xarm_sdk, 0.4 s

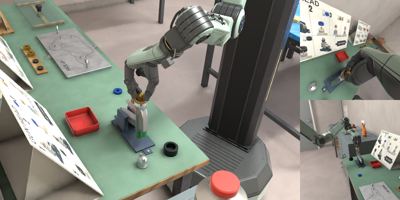R 693 9 188, 0 0 -100, 14 -99 0, 13, tips 19 39 149, 31 70 151, 8 71 150, -13 48 80. Base. Camera 1302 503 747, -64 -48 -60, -63 77 5
arm.set_servo_cartesian([692.8, 9.1, 188.3, -180.0, 0.0, 7.8])
arm.set_gripper_position(94)
arm.move_thumb(19.4, 39.0, 149.4)
arm.move_index(31.4, 70.3, 150.7)
arm.move_middle(7.8, 71.3, 150.4)
arm.move_ring(-13.4, 48.2, 79.6)
base.move(0.0, 0.0, 0.0)

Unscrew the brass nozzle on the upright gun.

arm.set_servo_cartesian([692.1, 9.1, 187.2, -179.9, 0.1, 33.5])
arm.set_gripper_position(0)
arm.move_thumb(20.9, 57.0, 143.0)
arm.move_index(29.8, 62.6, 146.9)
arm.move_middle(7.8, 64.5, 146.6)
arm.move_ring(-13.4, 48.2, 75.6)
base.move(-0.1, 0.0, 0.0)
